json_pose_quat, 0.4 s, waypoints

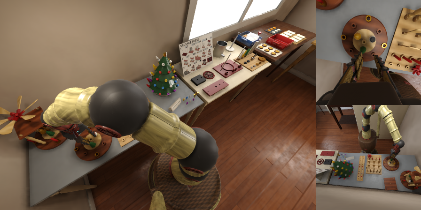R 391 467 898, 0 -1 -100, 41 -91 0, 40. Base. Camera 40 170 1589, 50 -21 -84, -38 -92 1
{"arm": {"position": [0.391, 0.467, 0.898], "rotation": [0.002, 0.978, 0.207, -0.002], "gripper": 0.040}, "base": [0.000, 0.000, 0.000]}

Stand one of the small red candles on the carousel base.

{"arm": {"position": [0.400, 0.409, 0.891], "rotation": [0.000, 0.898, 0.440, -0.002], "gripper": 0.028}}
